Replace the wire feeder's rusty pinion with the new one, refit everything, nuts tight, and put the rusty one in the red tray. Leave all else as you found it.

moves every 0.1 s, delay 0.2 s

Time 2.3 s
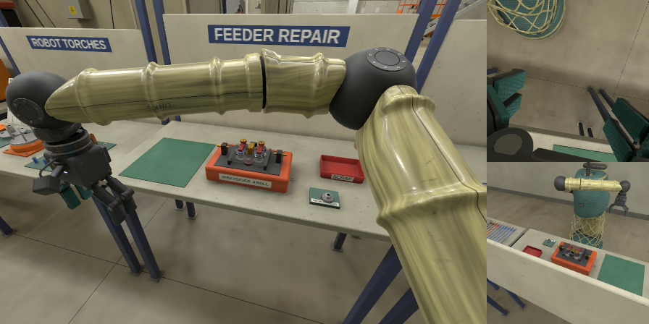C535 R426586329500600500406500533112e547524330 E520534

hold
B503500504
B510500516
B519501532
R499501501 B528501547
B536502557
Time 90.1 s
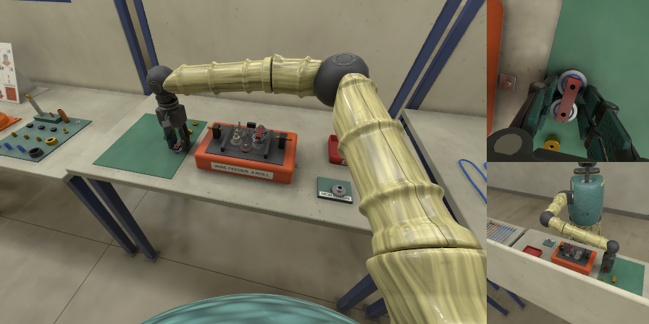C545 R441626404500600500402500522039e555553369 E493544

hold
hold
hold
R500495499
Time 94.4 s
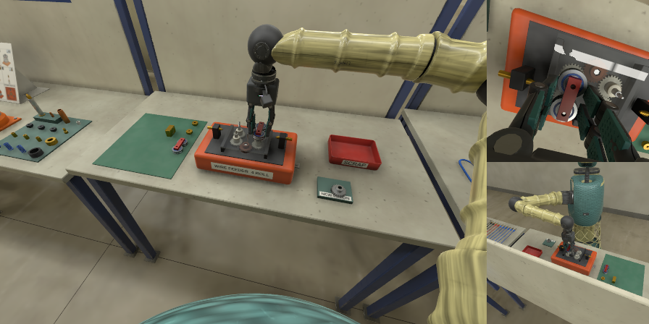C545 R513596389500600500403499522039e625541344 E493544

R456489496e465491518
R449496495e458491520
R447498495e455491519
R447499494e455492517
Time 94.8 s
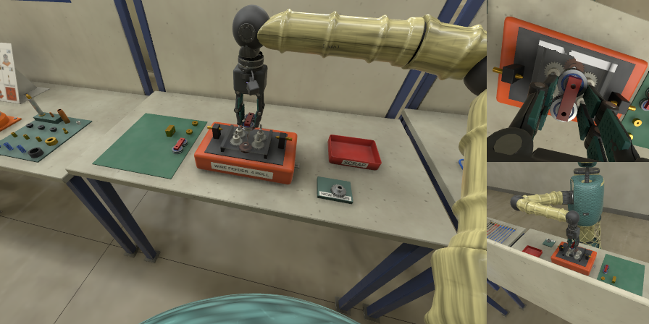C545 R502589388500600500402500522039e616536348 E493544

R447498494e454494516
R447499494
R448505494
R449512495
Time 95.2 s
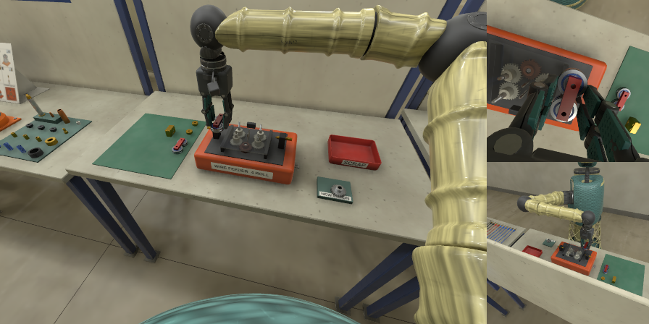C545 R479588385500600500402500522039e596533356 E493544

R453522495
R458531495
R461536496
R463536497
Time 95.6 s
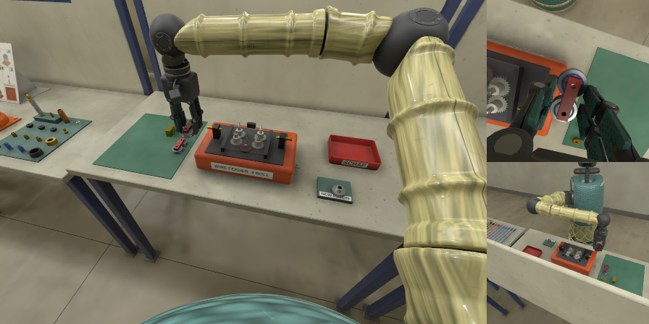C545 R457594383500600500402500522039e576533361 E493544

R466537497
R471536497
R481531498
R491526498
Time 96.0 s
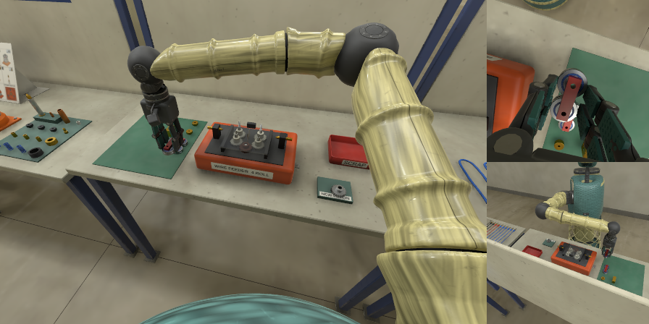C545 R441609381500600500402500522039e560540365 E493544

R498522500
R500518500
R500514500e499512503
R500511499e499509502
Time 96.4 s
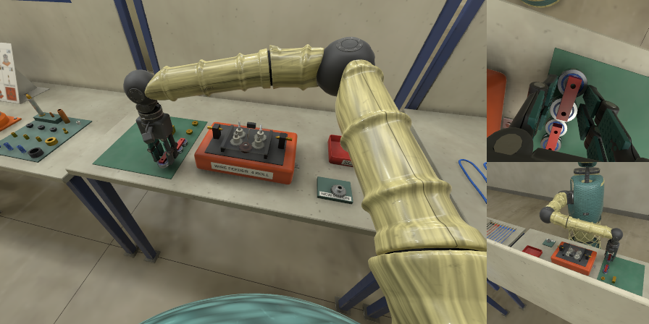C545 R436622381500600500402500522039e554546367 E493544

R500506500
hold
hold
R500499500
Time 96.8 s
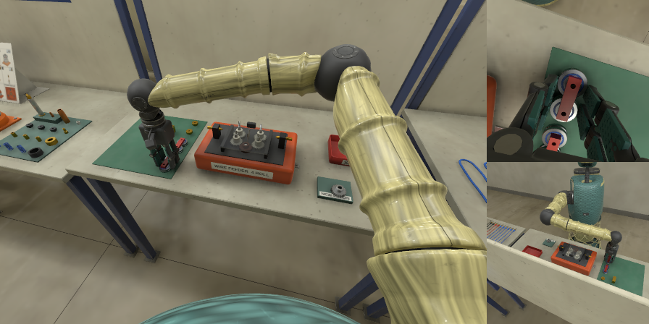C545 R435626381500600500402500522039e554549368 E493544

hold
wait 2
R500500500500500500510
hold
hold
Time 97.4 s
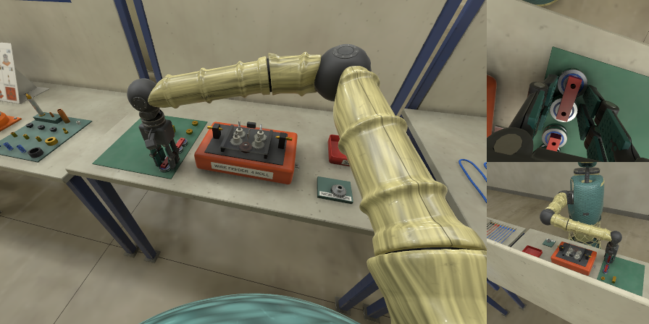C545 R436626381500600500402500522040e554549368 E493544

hold
R500496499
R500485499
R501474500500504500500
R505468501500513500500
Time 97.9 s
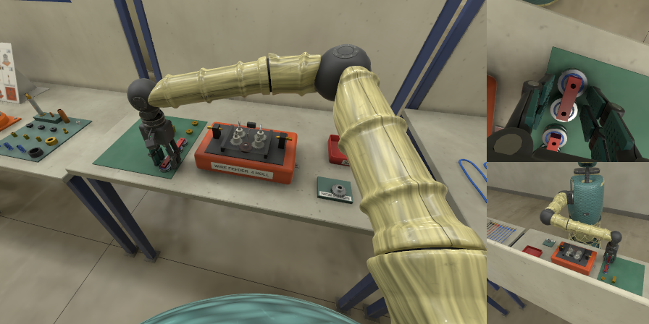C545 R436626381500600500402500522050e554548368 E493544

R513467503500520500472
R524466507500522500500
R532466510500523500500
R536466510500524500500
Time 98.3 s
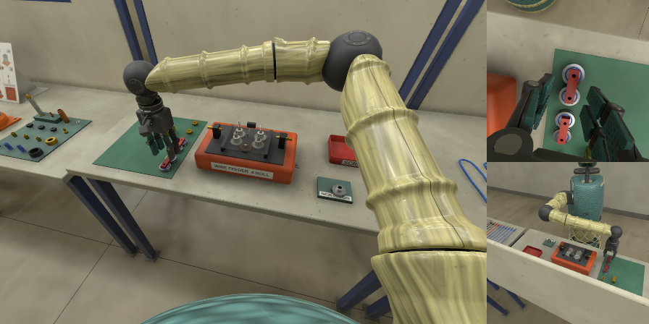C545 R438613381500600500408500538048e557541366 E493544

R537466510499523499500
R537468511499523499500
R539472512500523500500
R543479513500523500500
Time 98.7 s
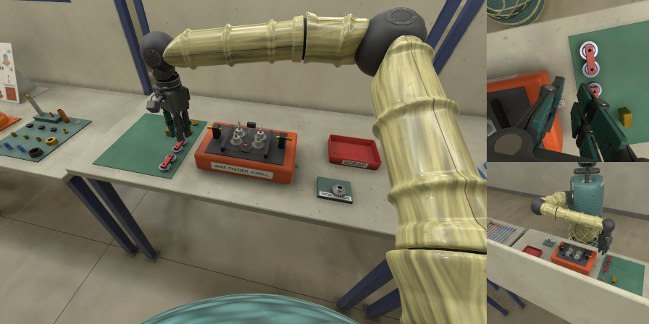C545 R455597386500600500429500571022e574529360 E493544

R547486513500523500500
R548494514500523499500
R548499514500523499500e538501488
R548500514500523500500
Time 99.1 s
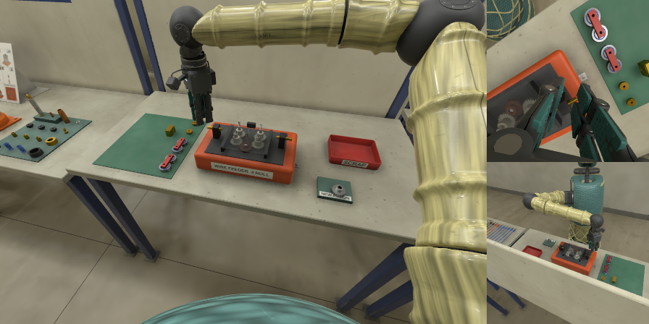C545 R471589391499600501454499589022e587525356 E493544

R549501514499523500500
R548501513499523499500
R541504512500523499500
R529510509500523500500
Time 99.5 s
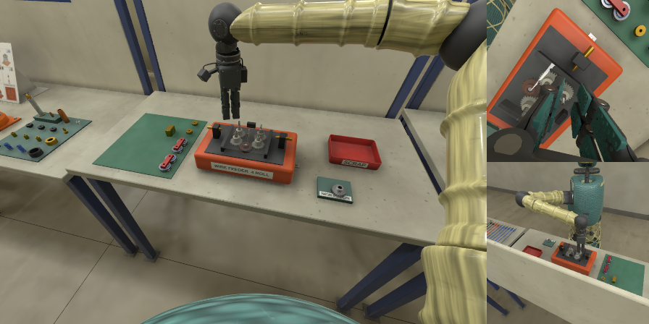C545 R492589397499600500487500599022e603526350 E493544

R517517505500519500500
R507521502500510499500
R501521500
R499518499
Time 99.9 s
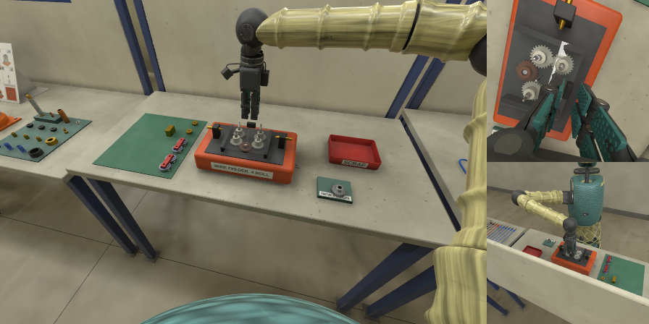C545 R506593402499600500520500598022e613527346 E493544

R500513499
R500506500
R500502500500500500478
R499500500
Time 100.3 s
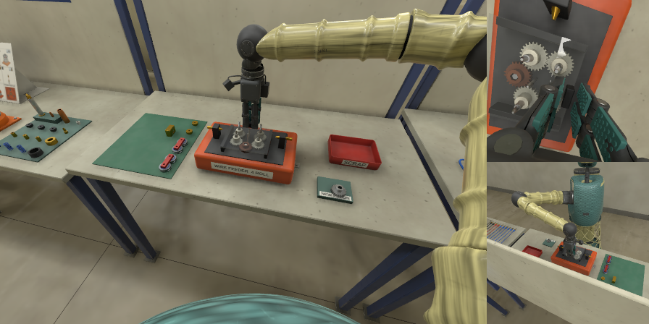C545 R507601401500600500522500598022e613529347 E493544

hold
hold
hold
hold
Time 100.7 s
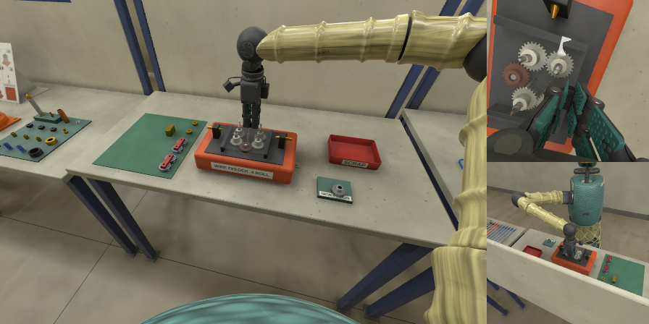C545 R506602402500600500522500598012e613529347 E493544

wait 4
R499491500
R499482500
R499474499
R497471500
R484475500e487492503
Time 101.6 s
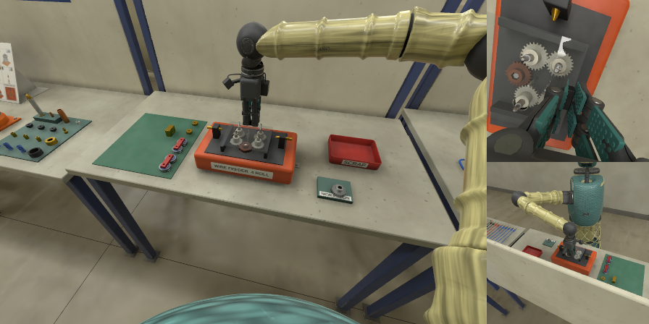C545 R506598402500600500522500598011e613528347 E493544

R468482502
R454491503
R446496503
R444499502501500500500
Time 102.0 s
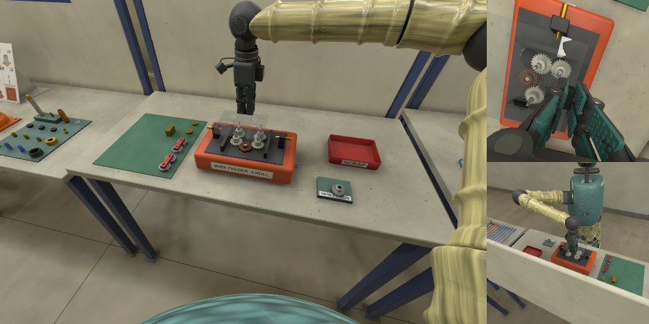C545 R500588402500600500522500598011e607524348 E493544

R444500503
R444500503
R444500503
R445503503
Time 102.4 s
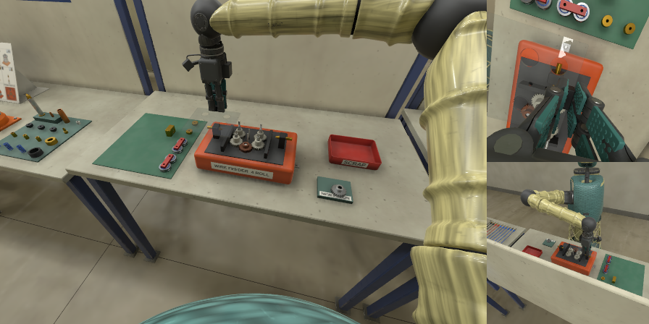C545 R476587403501600500522500597011e586521354 E493544

R445508502
R447516502
R450523503
R452527503
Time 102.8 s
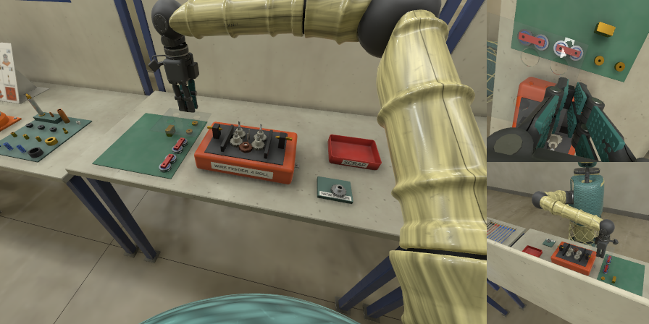C545 R453589404501600500522500598011e563522359 E493544

R452528503
R452528503
R453529503
R455530503
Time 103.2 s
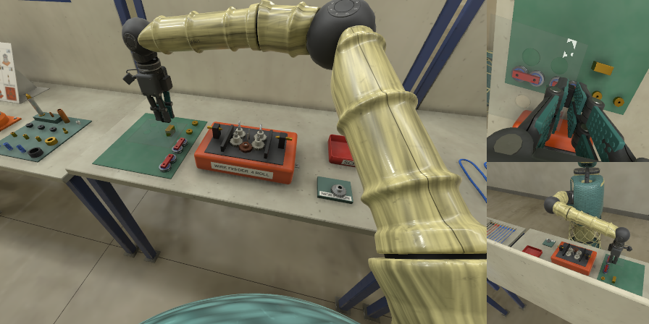C545 R431599405501600499522500597011e542529361 E493544

R460530502
R473528501
R487526501
R497522502
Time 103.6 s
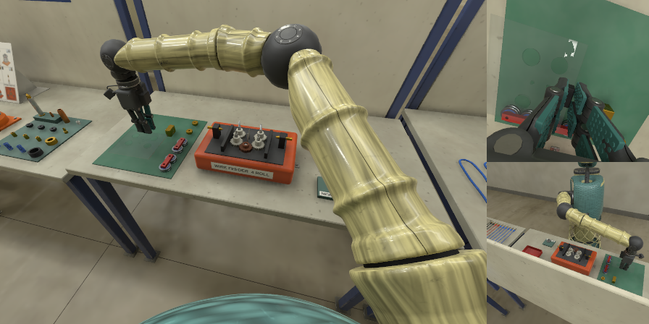C545 R412612406501600499522500598011e522539361 E493544

R500519501
R500515500
R500511499
R500506499
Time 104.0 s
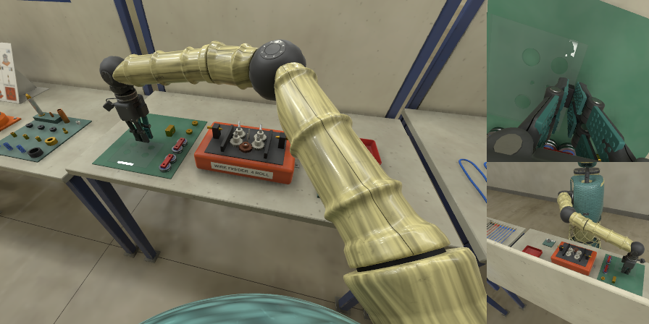C545 R408622407500600500522500597011e518545361 E493544

R500506499
hold
hold
R500500500
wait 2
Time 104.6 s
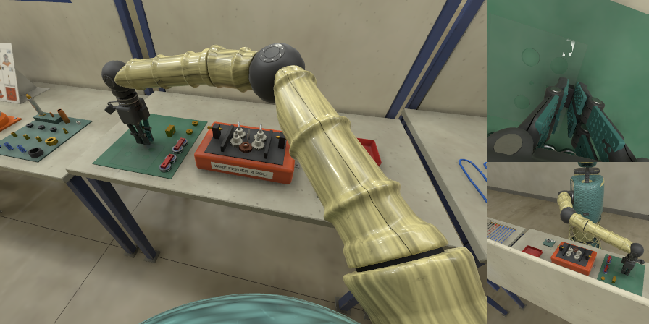C545 R408624407500600500522500598011e518546362 E493544

R500500500
R500500500500500500510
hold
R500500500
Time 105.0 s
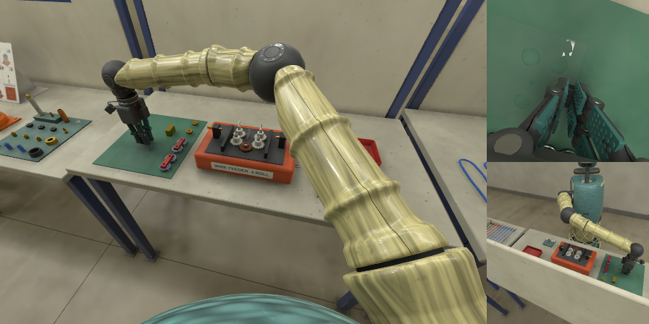C545 R408624407500600500522500598011e518546362 E493544

hold
hold
R500493499
R500483499
R506474498500494500500
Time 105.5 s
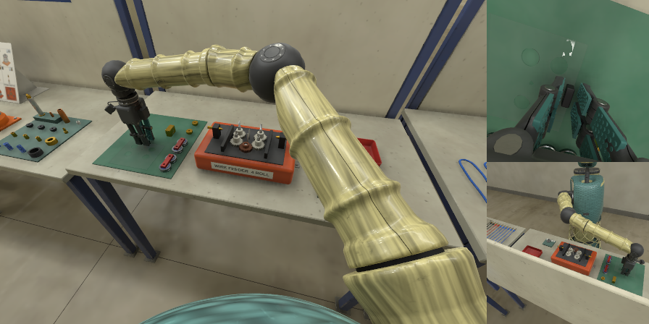C545 R408624407500600500522500598022e518546361 E493544

R513469496500485500500
R526471493500480500500
R540474489500479500500
R548477487499479500500
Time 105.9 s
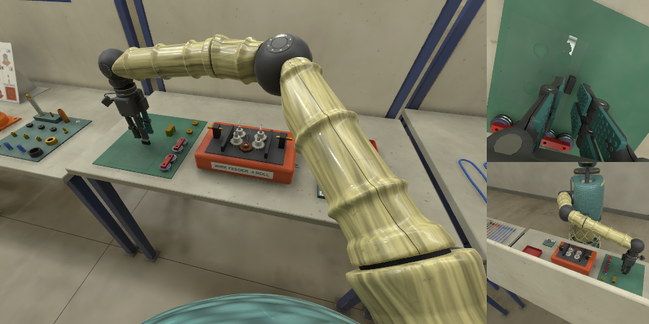C545 R411614406500600500512500599022e522541361 E493544

R550477486499479500500
R549478486499479499500
R548478486499480499500
R549478486499480499500
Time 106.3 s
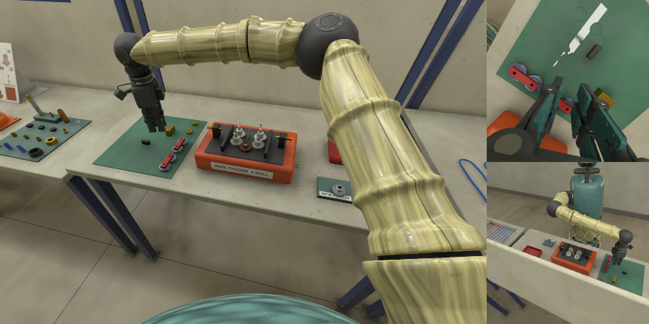C545 R429604401499600501480499598022e544533363 E493544

R549478487499479499500
R550479486499479499500
R551483486499479499500
R552488485499479499500
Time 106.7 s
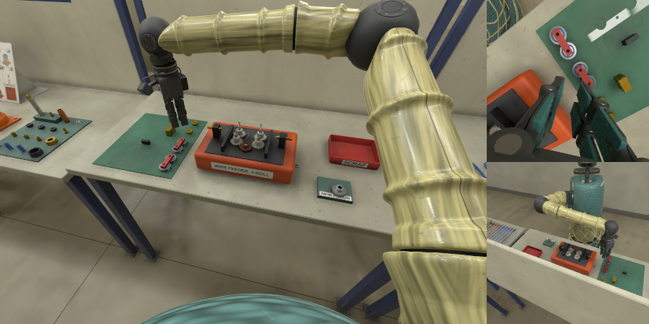C545 R450594395500600501451499587022e566528361 E493544

R552494485499479499500
R553498485499479499500
R554500485499479499500
R553503486499479499500
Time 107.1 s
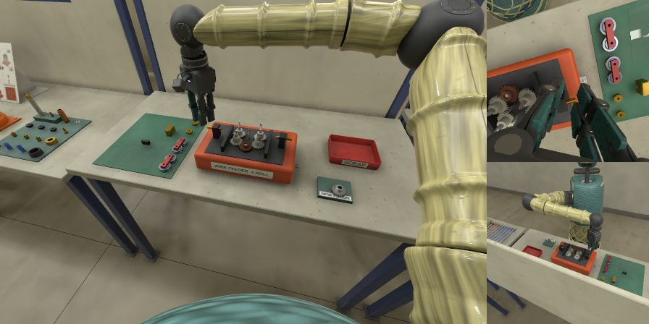C545 R473589389500600501427499568022e589528356 E493544

R550506486499479499500
R538515489499480499500e537520489
R523525493499480499500
R510529498499485499500
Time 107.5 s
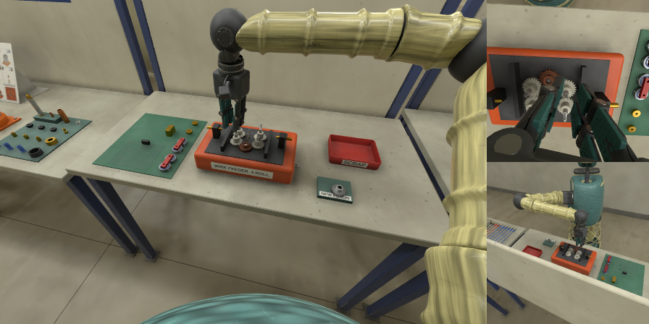C545 R495590383500600501409499542022e611532349 E493544

R503525499
R501515499
hold
hold
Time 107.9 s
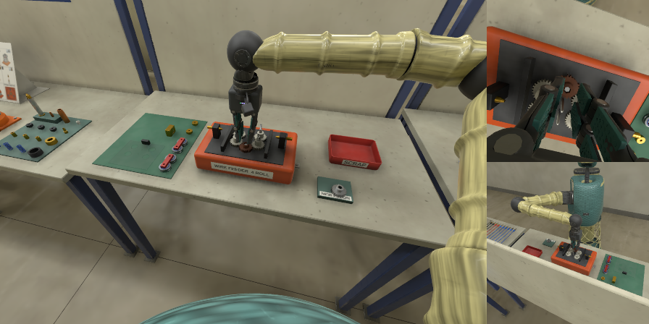C545 R502601381500600500402500522022e618540349 E493544

hold
R499504500
R499508500
R499509500
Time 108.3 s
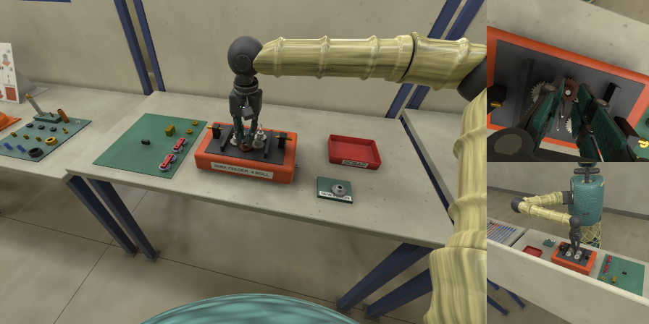C545 R502602381500600500403500522022e618540349 E493544

R500508500
R500506500
R500503500500500500488
hold
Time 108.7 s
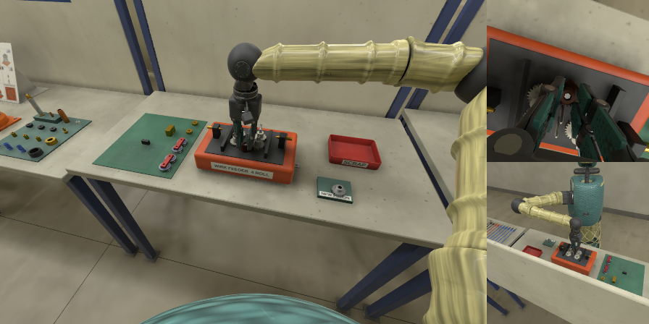C545 R502606381500600500403500522022e618542349 E493544

hold
hold
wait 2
R499488499
R500475499
